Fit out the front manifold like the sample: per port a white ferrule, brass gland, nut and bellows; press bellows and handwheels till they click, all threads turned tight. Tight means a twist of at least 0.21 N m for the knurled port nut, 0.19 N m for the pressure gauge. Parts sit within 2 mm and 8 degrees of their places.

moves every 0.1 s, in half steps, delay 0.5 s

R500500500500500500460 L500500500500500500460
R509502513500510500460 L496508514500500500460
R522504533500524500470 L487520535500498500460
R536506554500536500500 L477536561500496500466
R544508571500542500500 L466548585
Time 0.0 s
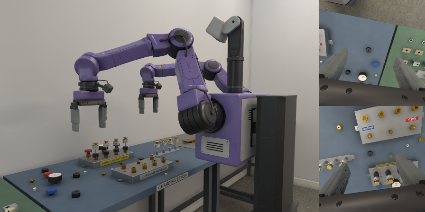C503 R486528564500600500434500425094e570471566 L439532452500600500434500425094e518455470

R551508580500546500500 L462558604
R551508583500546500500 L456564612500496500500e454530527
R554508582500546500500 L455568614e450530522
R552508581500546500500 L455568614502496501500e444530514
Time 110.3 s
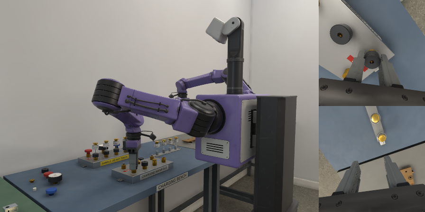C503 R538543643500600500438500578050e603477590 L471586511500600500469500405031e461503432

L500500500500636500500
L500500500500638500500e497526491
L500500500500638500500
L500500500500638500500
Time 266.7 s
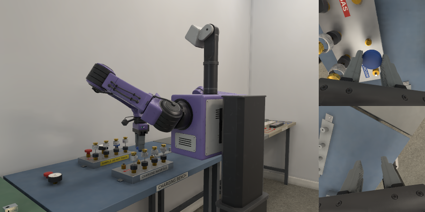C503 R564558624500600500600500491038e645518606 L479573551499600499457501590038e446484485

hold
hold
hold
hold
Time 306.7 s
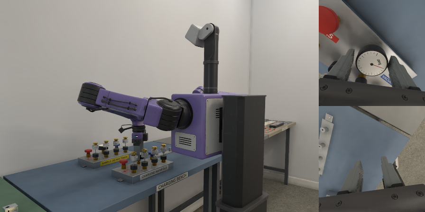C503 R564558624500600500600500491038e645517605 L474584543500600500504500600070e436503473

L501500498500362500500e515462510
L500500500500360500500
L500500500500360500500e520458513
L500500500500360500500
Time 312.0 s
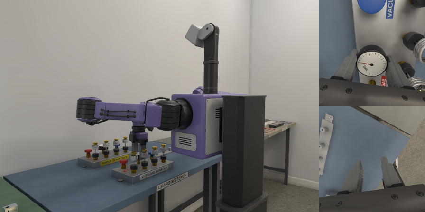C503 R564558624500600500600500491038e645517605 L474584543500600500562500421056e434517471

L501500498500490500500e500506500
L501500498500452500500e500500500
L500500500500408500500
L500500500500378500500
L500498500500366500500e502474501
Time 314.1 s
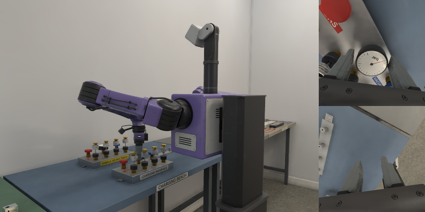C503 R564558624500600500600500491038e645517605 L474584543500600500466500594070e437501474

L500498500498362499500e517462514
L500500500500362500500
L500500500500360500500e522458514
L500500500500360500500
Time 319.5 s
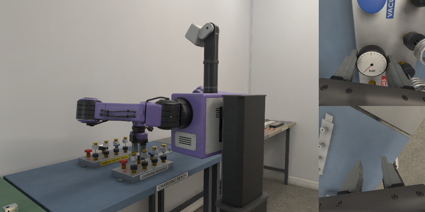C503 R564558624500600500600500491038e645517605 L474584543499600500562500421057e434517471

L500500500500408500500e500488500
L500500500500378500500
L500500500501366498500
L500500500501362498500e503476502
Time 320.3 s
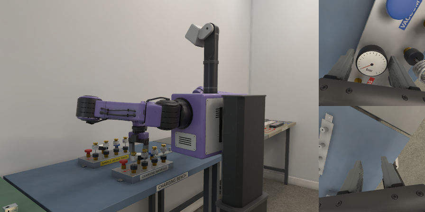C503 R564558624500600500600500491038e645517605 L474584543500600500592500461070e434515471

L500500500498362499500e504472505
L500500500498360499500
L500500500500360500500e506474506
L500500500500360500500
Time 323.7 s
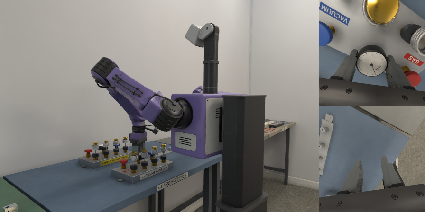C503 R564558624500600500600500491038e645517605 L474584543499600500461500408057e447480480

L502500501500636500500e478544483
L502500501500636500500
L502500501500636500500e483540486
L502500501500636500500
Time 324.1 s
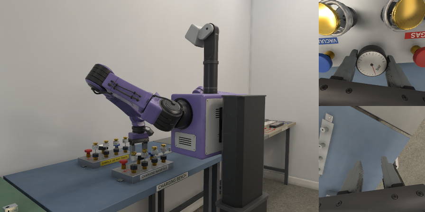C503 R564558624500600500600500491038e645517605 L474584543500600500412500452057e443487477

L502500501500636500500e486536489
L502500501500636500500
L502500501500636500500e488536490
L502500501500636500500
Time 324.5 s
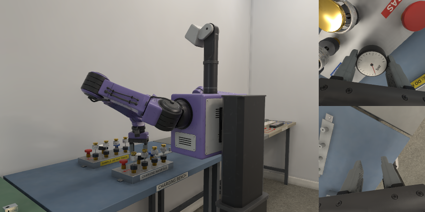C503 R564558624500600500600500491038e645517605 L474584543500600500404500528057e439495475

L502500501500636500500
L502500501500636500500e493530496
L503500499500636500500
L503500499500636500500
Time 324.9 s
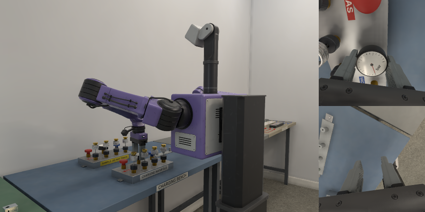C503 R564558624500600500600500491038e645517605 L474584543500600500452500588057e437500474

L503500499500638500500e494528494
L501500498500638500500
L501500498500636500500e494534491
L501500498500622500500
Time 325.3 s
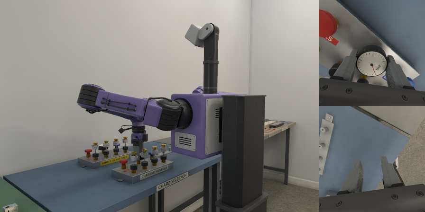C503 R564558624500600500600500491038e645517605 L474584543500600499528500596057e435505473

L501500498500602500500
L501500498500584500500
L500500500500574500500
L500500500500558500500
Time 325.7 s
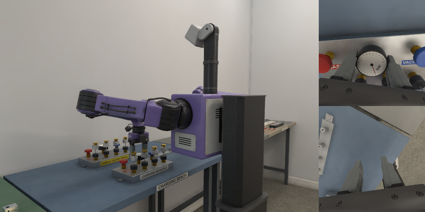C503 R564558624500600500600500491038e645517605 L474584543500600499588500547057e435510472

hold
hold
hold
hold
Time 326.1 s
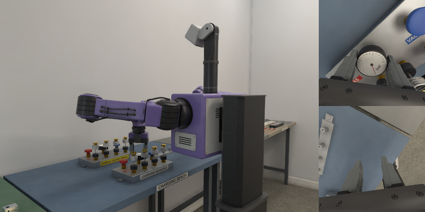C503 R564558624500600500600500491038e645517605 L474585543500600499599500486057e434514471

L501500498500502500531
hold
hold
hold
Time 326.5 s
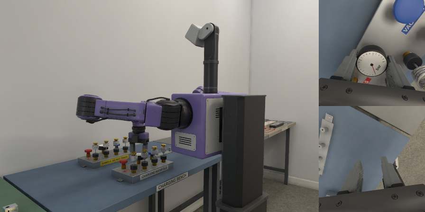C503 R564558624500600500600500491038e645517605 L474585543500600500593500463057e434515471

hold
hold
hold
L500484500
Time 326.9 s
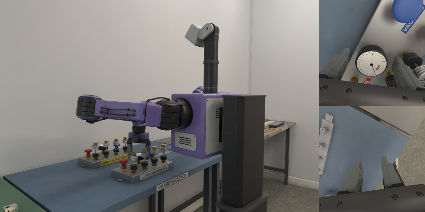C503 R564558624500600500600500491038e645517605 L474585543500600500592500462088e434515471

L500460500e502488497
L498430499500498500500
L494404494500492500500
L478396479500482500500
L456406457500472500500
L434426436500466500500
L418446421500462500500
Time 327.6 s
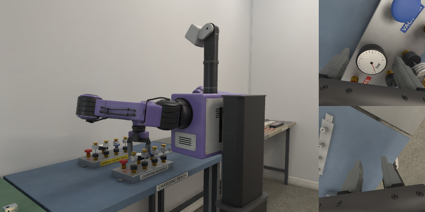C503 R564558624500600500600500491038e645517605 L474582543500600500592500462088e434514471

L410460411498460499500
L406468409498460499500
L408470410498462499500
L410472414498462499500
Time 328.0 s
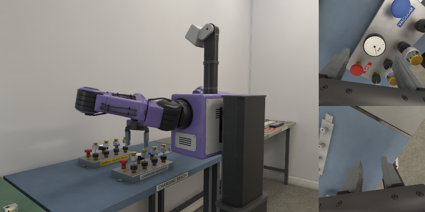C503 R564558624500600500600500491038e645517605 L471566540499600500595501470088e435507464

L417476418497462501500
L427482429497460501500
L443494444497460501500
L462508463497460501500
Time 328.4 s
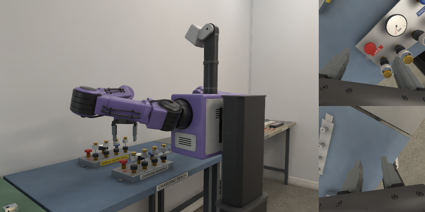C503 R564558624500600500600500491038e645517605 L456558527500600500600500491088e438508445

L478514479499468502500
hold
L496506495500492500500
L498502499
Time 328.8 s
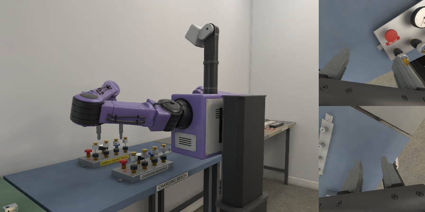C503 R564558624500600500600500491038e645517605 L442554514500600500599500513088e444514431

hold
hold
hold
hold
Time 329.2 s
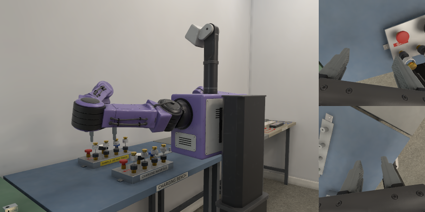C503 R564558624500600500600500491038e645517605 L437555509500600500595500532088e446517427

hold
hold
hold
hold
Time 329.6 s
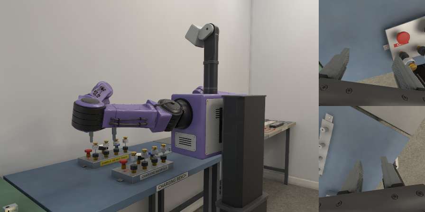C503 R564558624500600500600500491038e645517605 L437555509500600500595500533088e446517427

hold
hold
hold
hold
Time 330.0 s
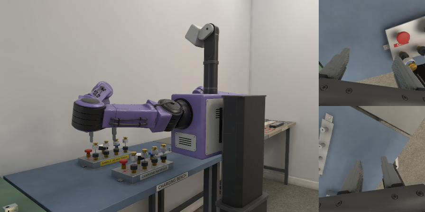C503 R564558624500600500600500491038e645517605 L437555509500600500595500533088e446517427

hold
hold
hold
hold
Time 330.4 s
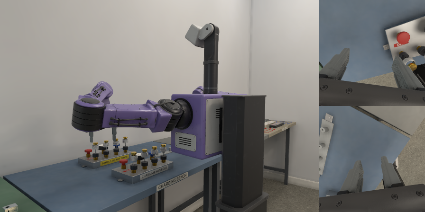C503 R564558624500600500600500491038e645517605 L437555509500600500595500533088e446517427

done
